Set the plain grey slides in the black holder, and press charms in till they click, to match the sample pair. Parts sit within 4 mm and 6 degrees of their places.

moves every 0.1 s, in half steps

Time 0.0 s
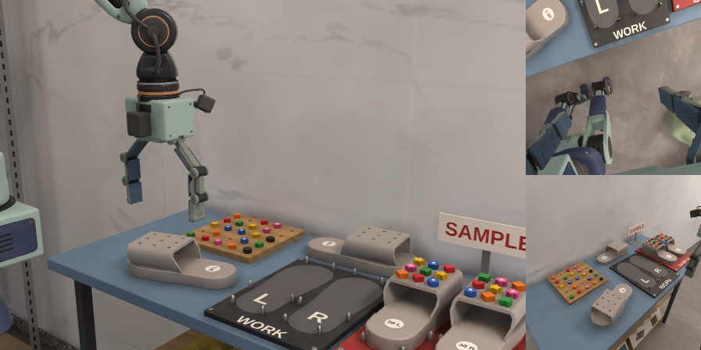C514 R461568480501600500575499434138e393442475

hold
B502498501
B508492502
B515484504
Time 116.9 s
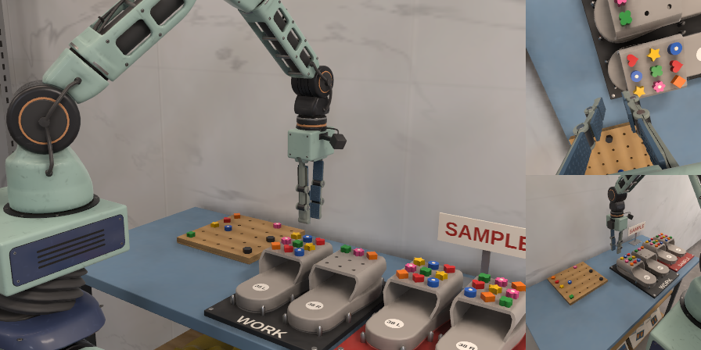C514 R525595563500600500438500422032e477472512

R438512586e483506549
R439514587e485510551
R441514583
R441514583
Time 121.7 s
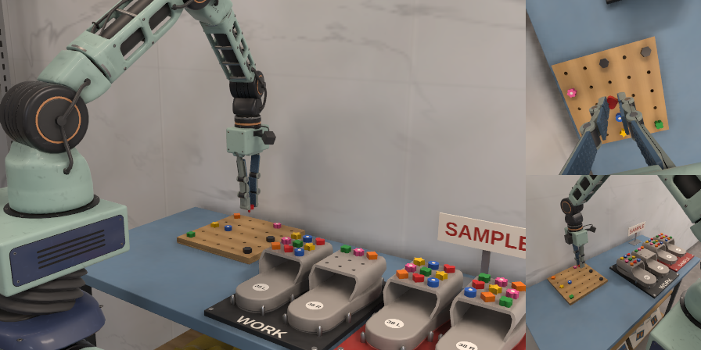C514 R494600599500600501438501421018e465477537

R551480407
R551482407498502501500
R551484407e519476438
R553484406
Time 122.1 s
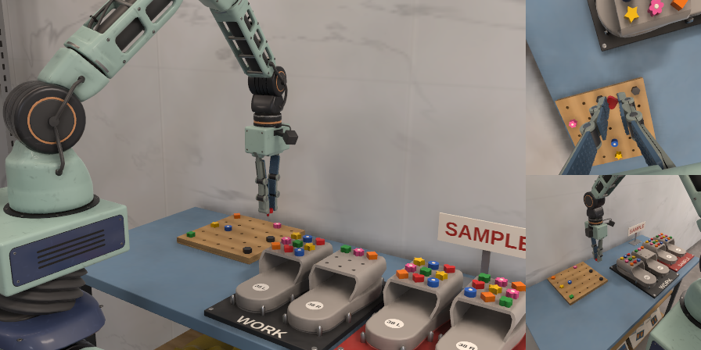C514 R506596579500600501438501422018e469470524

R553486406
R551486407
R552488409
R554490405
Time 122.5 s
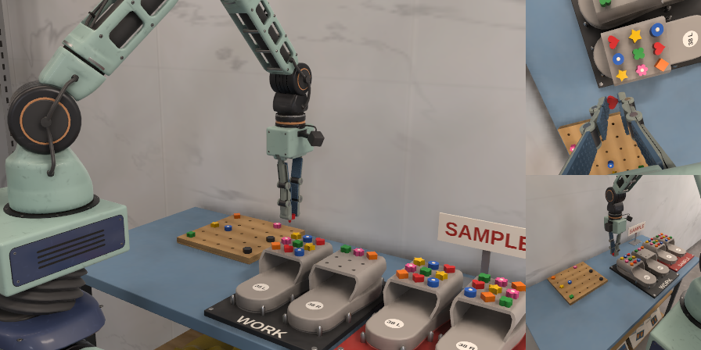C514 R517593559500600501438501422018e471466512

R553492406e516494443
R553494406
R553496406
R550498409
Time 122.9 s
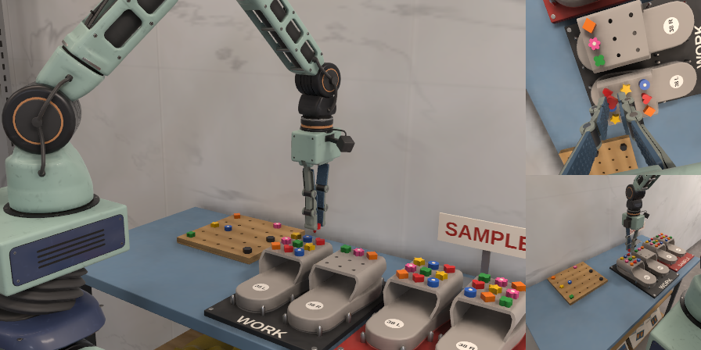C514 R529592538500600500438500422018e474465500

R546502417
R540506429
R528512452
R516512472
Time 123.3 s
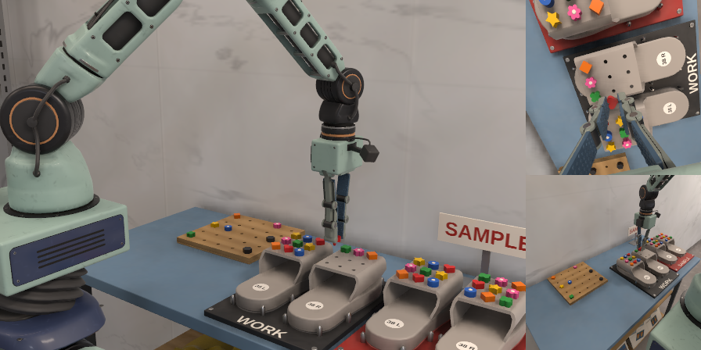C514 R536594525500600500438500422018e477467493

R507508487
hold
hold
hold
